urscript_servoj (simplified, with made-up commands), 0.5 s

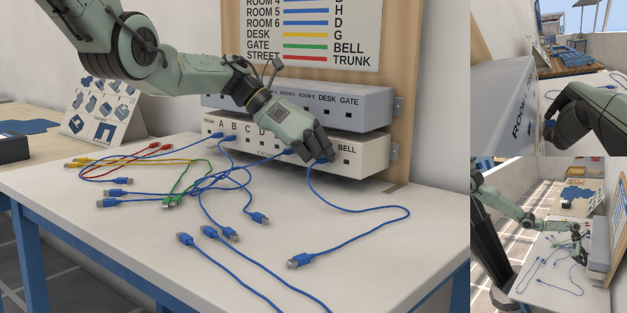R joints -27 38 45 -51 -81 148, 770 133 80, 64 -8 -76, -17 -99 -4, 4, tips 13 42 146, 22 76 151, 8 54 76, -14 52 68. Torso joints 757. Base. Camera 50 -609 366, 53 80 -27, 83 -56 -2
servoj([-0.4659, 0.6621, 0.7890, -0.8963, -1.4216, 2.5892])
rq_move(247)
set_thumb([0.013, 0.042, 0.146])
set_index([0.022, 0.076, 0.151])
set_middle([0.008, 0.054, 0.076])
set_ring([-0.014, 0.052, 0.068])
set_torso([0.757])
set_base([0.000, 0.000, 0.0000])

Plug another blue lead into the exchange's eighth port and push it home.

servoj([-0.4591, 0.5740, 0.9455, -0.8846, -1.4009, 2.4771])
rq_move(216)
set_thumb([0.023, 0.029, 0.150])
set_index([0.021, 0.080, 0.150])
set_middle([0.008, 0.052, 0.087])
set_ring([-0.014, 0.048, 0.079])
set_base([0.000, 0.000, -0.0001])
